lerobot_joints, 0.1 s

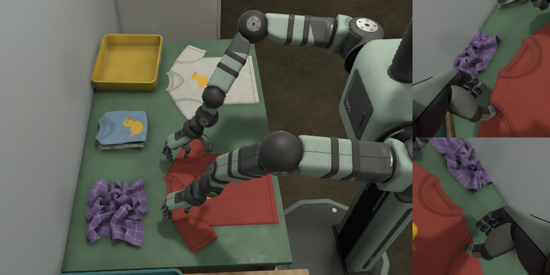R joints 97 16 46 81 32 21 -28, 600 -109 827, 0 0 -100, 100 7 0, 36, tips 13 15 105, 18 64 105, 3 64 105, -10 64 102. L joints 104 -2 22 81 18 15 -7, 601 86 822, 1 0 -100, -100 9 -1, 35, tips 13 -16 105, 18 -63 106, 4 -64 105, -10 -64 102. Torso joints 764. Base. Camera 538 678 1920, -2 -62 -79, -100 5 -1
{"right_j1.pos": 96.6, "right_j2.pos": 15.6, "right_j3.pos": 46.0, "right_j4.pos": 81.3, "right_j5.pos": 32.3, "right_j6.pos": 21.4, "right_j7.pos": -27.7, "right_grip.pos": 45, "right_thumb_x.pos": 12.8, "right_thumb_y.pos": 15.0, "right_thumb_z.pos": 104.6, "right_index_x.pos": 17.6, "right_index_y.pos": 63.6, "right_index_z.pos": 105.3, "right_middle_x.pos": 3.4, "right_middle_y.pos": 64.2, "right_middle_z.pos": 105.1, "right_ring_x.pos": -10.4, "right_ring_y.pos": 64.5, "right_ring_z.pos": 102.3, "left_j1.pos": 104.4, "left_j2.pos": -1.7, "left_j3.pos": 21.8, "left_j4.pos": 80.9, "left_j5.pos": 18.1, "left_j6.pos": 14.7, "left_j7.pos": -6.5, "left_grip.pos": 44, "left_thumb_x.pos": 12.8, "left_thumb_y.pos": -15.7, "left_thumb_z.pos": 104.7, "left_index_x.pos": 17.6, "left_index_y.pos": -63.3, "left_index_z.pos": 105.6, "left_middle_x.pos": 3.5, "left_middle_y.pos": -63.9, "left_middle_z.pos": 105.1, "left_ring_x.pos": -10.4, "left_ring_y.pos": -63.9, "left_ring_z.pos": 102.2, "t1.pos": 763.6, "forward.pos": 0.0, "left.pos": 0.0, "turn_left.pos": 0.0}

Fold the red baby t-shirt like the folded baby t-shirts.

{"right_j1.pos": 94.4, "right_j2.pos": 14.4, "right_j3.pos": 45.0, "right_j4.pos": 78.7, "right_j5.pos": 30.0, "right_j6.pos": 21.8, "right_j7.pos": -28.8, "right_grip.pos": 45, "right_thumb_x.pos": 12.7, "right_thumb_y.pos": 14.1, "right_thumb_z.pos": 104.4, "right_index_x.pos": 17.6, "right_index_y.pos": 63.2, "right_index_z.pos": 105.3, "right_middle_x.pos": 3.4, "right_middle_y.pos": 64.2, "right_middle_z.pos": 105.2, "right_ring_x.pos": -10.4, "right_ring_y.pos": 64.3, "right_ring_z.pos": 102.3, "left_j1.pos": 102.2, "left_j2.pos": -2.1, "left_j3.pos": 21.2, "left_j4.pos": 78.4, "left_j5.pos": 17.2, "left_j6.pos": 14.5, "left_j7.pos": -7.4, "left_grip.pos": 44, "left_thumb_x.pos": 13.0, "left_thumb_y.pos": -15.3, "left_thumb_z.pos": 104.7, "left_index_x.pos": 17.6, "left_index_y.pos": -63.0, "left_index_z.pos": 105.3, "left_middle_x.pos": 3.5, "left_middle_y.pos": -64.1, "left_middle_z.pos": 105.2, "left_ring_x.pos": -10.4, "left_ring_y.pos": -63.7, "left_ring_z.pos": 102.2, "t1.pos": 763.7, "forward.pos": 0.0, "left.pos": 0.0, "turn_left.pos": 0.0}
